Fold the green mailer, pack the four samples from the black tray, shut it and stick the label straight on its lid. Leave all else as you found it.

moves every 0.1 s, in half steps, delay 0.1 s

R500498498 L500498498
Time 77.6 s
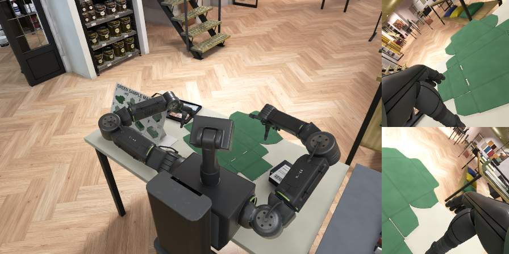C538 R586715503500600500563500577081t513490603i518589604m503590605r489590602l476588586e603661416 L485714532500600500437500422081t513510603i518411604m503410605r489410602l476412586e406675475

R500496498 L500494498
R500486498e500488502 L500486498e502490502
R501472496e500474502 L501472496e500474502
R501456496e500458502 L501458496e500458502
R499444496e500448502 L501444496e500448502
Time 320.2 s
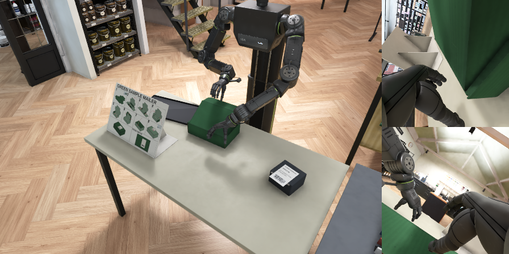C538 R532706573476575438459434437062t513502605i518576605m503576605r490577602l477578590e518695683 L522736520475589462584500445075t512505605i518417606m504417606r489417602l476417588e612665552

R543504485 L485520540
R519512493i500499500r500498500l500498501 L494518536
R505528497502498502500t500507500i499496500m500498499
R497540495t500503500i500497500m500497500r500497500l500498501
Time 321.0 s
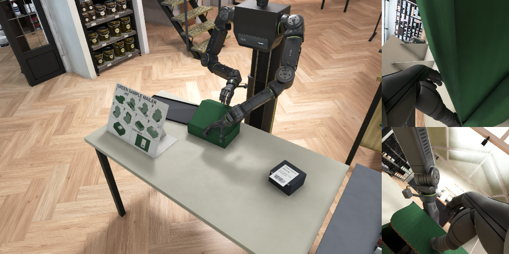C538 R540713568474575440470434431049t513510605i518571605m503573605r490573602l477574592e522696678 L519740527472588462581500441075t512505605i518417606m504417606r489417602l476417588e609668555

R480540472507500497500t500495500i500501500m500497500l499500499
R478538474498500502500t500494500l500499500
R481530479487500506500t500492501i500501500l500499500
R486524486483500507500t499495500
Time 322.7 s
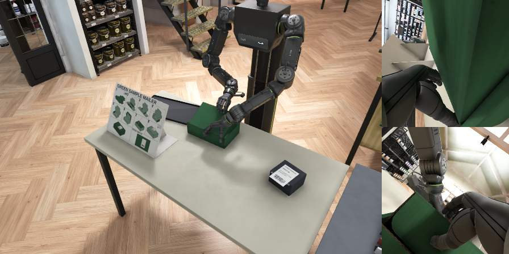C538 R536723562473573438470432433045t513510605i518568605m503568605r490568602l477569592e524697674 L519740527472588462581500441075t512505605i517417605m504417606r489417602l476417588e609668555

hold
R498508500t499503500i500499500r500498500l500498500
R496516499t500507499i500496500m500498500r500494500l500495500 Li502499500
R496524497504502499500t500508499l500495500
R496526497511502496500t499500500i500501500m500499500r500501500l500501500e498498486 L500498502
R495522495524502490500t499496501i500502500
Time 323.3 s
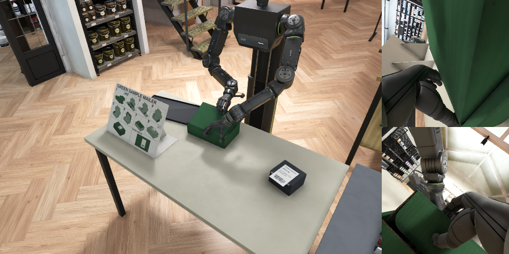C538 R536725562473574438470432433038t513515604i518565605m503567605r490563602l477565592e524697674 L519740527472588462581500441075t512505605i517417605m504417606r489417602l476417588e609668555

R495516493533502485500t499494501i500504500m500502500r500506500l500505500
R495510491539500482500t499489500i500508500m500507500r500509500l500509499
R499508494539500482500t498486499i500510500m500511500r500511500l500510498
R500504500537498486500t498487499m500509500
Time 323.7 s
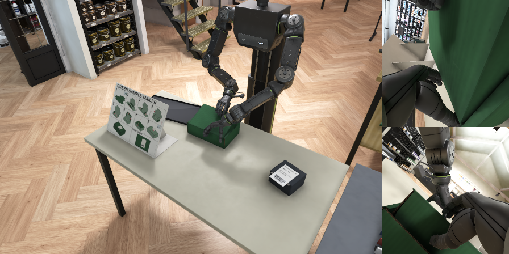C538 R535728562478584450465445424048t514508605i518569605m503569605r490569602l477571592e523696671 L519740527472588463581501441075t512505605i518417605m504417606r489417602l476417588e609668555

R503504507531498487500t497491499
R506502511526498490500t499499500i500502500
R510502514522500490500t500504501
R510500514520500491500t501505501
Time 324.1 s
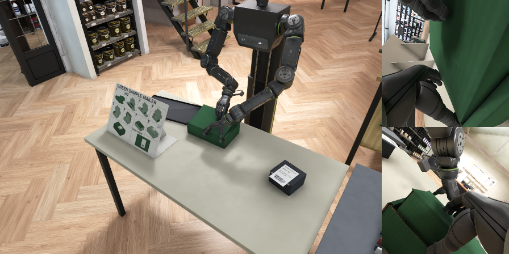C538 R536730562485593466461463416069t512496604i518577605m503577605r490577602l477578590e521695667 L518740527472589463581501441075t512505605i518417605m504417606r489417602l476417588e609668555

R508502513520500491500t501503500i500501500m500501500r500502500l500501500
R508506515517500493500 Li501500500
R508510515515500494500r500501500l500501500 L501498504i500500499
R508520515 Li500501500
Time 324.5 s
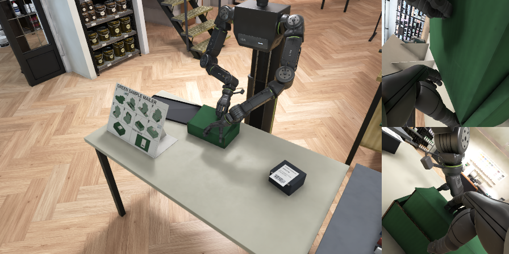C538 R537730564489596476460473412069t513500604i518581605m503582605r490579602l477579590e520694665 L518740527472588463581501441075t512505605i518417605m504417606r489417602l476417588e609668555

R508528513i500495501m500495501e500500502
R508534513i500494501m500493501 Li500499500
R508536515498500500500i500493501m501491501
R508536513i500492501
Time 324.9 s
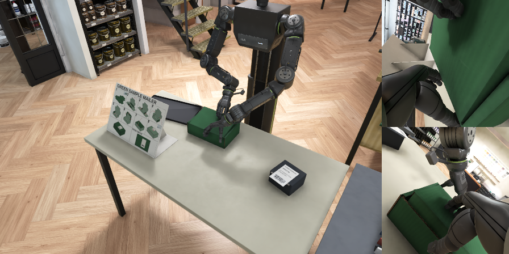C538 R538733566490597479460477411071t513500604i518583605m503584605r490579602l477580590e521694666 L518740527472588463581501441075t512505605i518418605m504417606r489417602l476417588e609668555

R508534513m501490500 Li500499500
R505524509498500500500m500491500
R505520507m500490500
hold
